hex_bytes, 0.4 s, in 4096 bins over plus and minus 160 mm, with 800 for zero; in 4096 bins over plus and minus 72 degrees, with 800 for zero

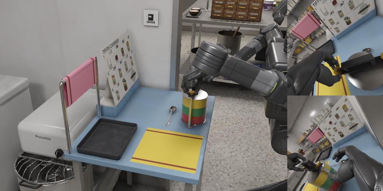R 316 655 1484, -40 21 -89, -91 0 41, 40, tips 15 20 124, 24 75 125, 6 74 125, -10 41 66, -21 39 59. L 219 624 1274, 0 100 0, 99 0 -15, 19, tips 15 -26 124, 24 -61 126, 6 -60 125, -9 -40 60, -21 -40 55. Base. Camera 1642, 0 45 89, 100 0 0

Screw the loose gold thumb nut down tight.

8008008008008008009518008008008008008008008008008008008008008008008148067F77FE7FFC32F6180C7C47ED7F98257ED7FA8257EA8057F37F27FA7FB7E7800800800
